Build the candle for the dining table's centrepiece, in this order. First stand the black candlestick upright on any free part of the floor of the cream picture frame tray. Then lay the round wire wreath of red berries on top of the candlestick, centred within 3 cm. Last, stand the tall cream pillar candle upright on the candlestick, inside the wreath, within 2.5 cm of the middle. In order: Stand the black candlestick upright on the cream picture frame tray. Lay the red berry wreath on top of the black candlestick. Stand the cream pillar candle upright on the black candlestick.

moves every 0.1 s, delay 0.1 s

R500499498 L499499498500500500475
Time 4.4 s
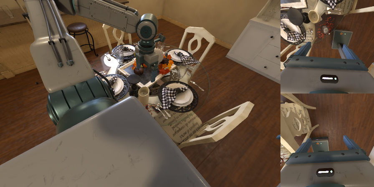C553 R672637276500600500557500418110e603616228 L507597356500600500557500418110e420518365

L497503499498499501500
L495510500496498502500
L492525502491496503500
L488542504486493505500
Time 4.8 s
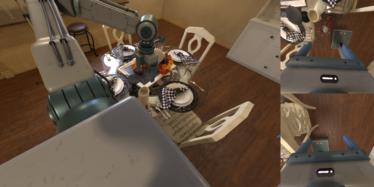C553 R672637276500600500557500418110e603616228 L506598356499600497558499418094e420520366

L486558508483490505500
L485570511482487504500e487585505
L487571512485486501500e487588499
L489565511489486499500e490557497
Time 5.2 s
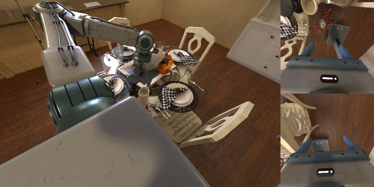C553 R672637276500600500557500418110e603616228 L503617359496598479566487426085e417541369

R499498498 L490557510493487498500e497517498
L490556511497487497500e502493502
L490561515499485495500e499502499
L488568519502483493500e496510497
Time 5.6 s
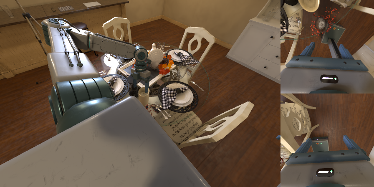C553 R672637276500600500557500418110e603616228 L500637363501595470576480438085e415553369

L485573522504483490500e489519492
L480574522507483487500e487521490
L478572520510485485500e481526485
L477566517513487483500e477529479
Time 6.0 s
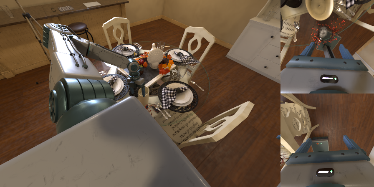C553 R672637276500600500557500418110e603616228 L496660369517595475584473453085e413557367

L478557513515490481500e474529476
L480547509517493479500e474524475
L481536507518497477500e475519475
L483525506519499478500
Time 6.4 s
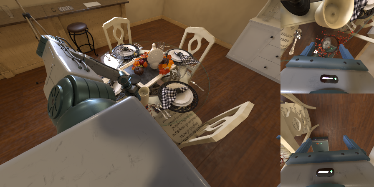C553 R672637276500600500557500418110e603616228 L490679374538592493582462457085e406566361

L485514508518501482500
L488507509518502486500
L490502509517503488500
L489500515520503489500
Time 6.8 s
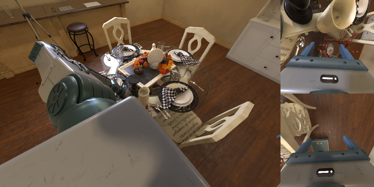C553 R672637276500600500557500418110e604616228 L486684377555583507574456449085e400569354

L484498527527504488500
L479496540534505490500
L474493549540505493500
L473492552540504497500
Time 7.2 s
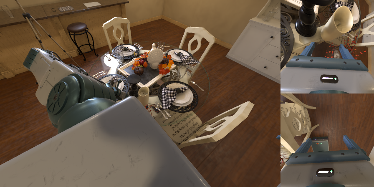C553 R672637276500600500557500418110e603616228 L481685386566569528565465433085e395573349

L475491550537503500500
L479492542530502501500
L485493530521501502500
L491495518513500501500
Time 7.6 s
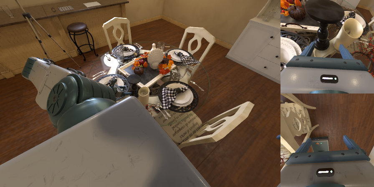C553 R673637276500600500557500418110e604616228 L474683400569555547562490422085e392580342

L496496509507500501500
hold
L499498501
hold
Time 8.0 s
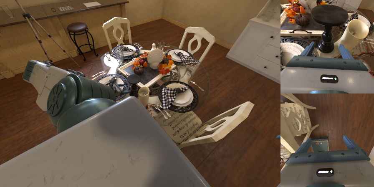C553 R672637276500600500557500418110e603616228 L472682405568550553561500421085e392582341

L499498499
hold
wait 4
L500497498
L500496497
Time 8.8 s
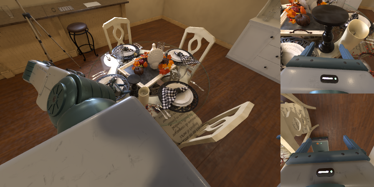C553 R672637276500600500557500418110e603616228 L471682405568550553562500421085e392582341

hold
hold
hold
L501499499
L506502503
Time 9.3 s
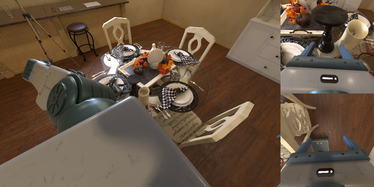C553 R672637276500600500557500418110e603616228 L471681405568550553562500421085e392581341

L513507508501500500500
L521512515
L528517520
L531519522
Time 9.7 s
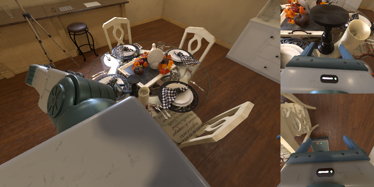C553 R672637276500600500557500418110e603616228 L475683407568550553561500421085e392588338

L530519521
L527518520
L524517518
L522515517
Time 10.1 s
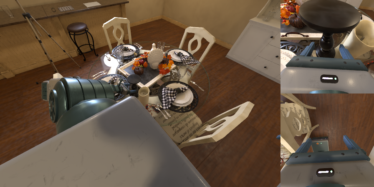C553 R672637276500600500557500418110e603616228 L483689413569549553561500421085e399605333

L518512513
L514509509
L508505505
hold
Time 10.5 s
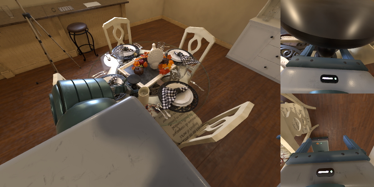C553 R672637276500600500557500418110e603616228 L491695420568549554562500421085e407615332

hold
hold
L499498498500500500460
L499498498500500500460
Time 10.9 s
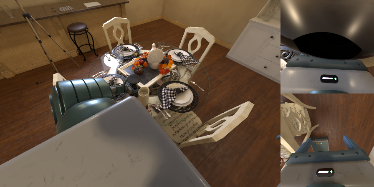C553 R672637276500600500557500418110e603616228 L492696420568550554562500421085e408616332

L500498499500500500460
hold
L499498499500500500460
L499498498500500500490
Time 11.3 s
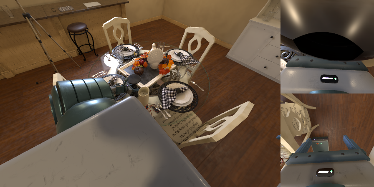C553 R672637276500600500557500418110e603616228 L492696421568550554562500421058e408616332

L499498498500500500490
L499498498500500500490
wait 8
L498493498
L498486498
L500474501501499500500
L502463504501498500500
L507455514501495500500
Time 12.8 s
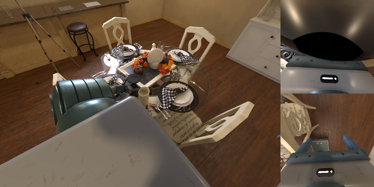C553 R672637276500600500557500418110e603616228 L492693420568550554562500422059e407614332

L513453526500491499500
L520459540501487499500
L524469549501484500500
L526479555500482500500
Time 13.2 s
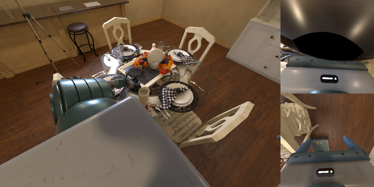C553 R672637276500600500557500418110e604616228 L495680428563549559568500427059e406607340

L528487559500481500500
L530494562500480499500
L531500564500480499500
L530507561500481500500
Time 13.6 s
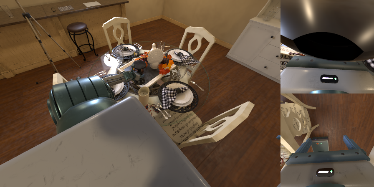C553 R672637276500600500557500418110e603616228 L503676446550550571581501442059e420617343

L528515554500483500500
L523521542500487500500
L516526527500491500500
L509525513
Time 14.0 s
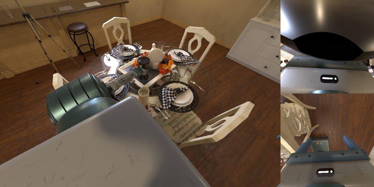C553 R672637276500600500557500418110e603616227 L512681465536550579591500458059e446626347

L504520503
L501513498
hold
hold
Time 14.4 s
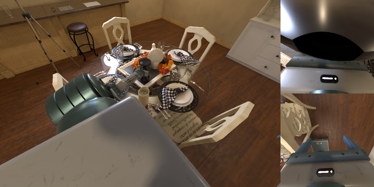C553 R672637276500600500557500418110e603616227 L514689469533550580592500462059e458627349

hold
R500499498
L500496498
hold
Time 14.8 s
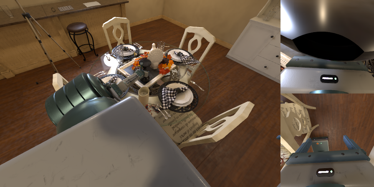C553 R672637276500600500557500418110e603616227 L514690469533550580592500462059e459627349

hold
L500496497
L500498497
L501500496
L500502496
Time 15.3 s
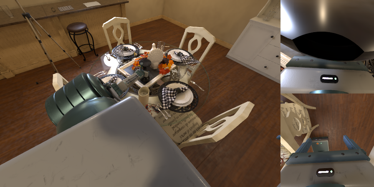C553 R672637276500600500557500418110e603616227 L514690469533550580592500462059e460627349

L500503497
L500503497
L500502497
L500502497
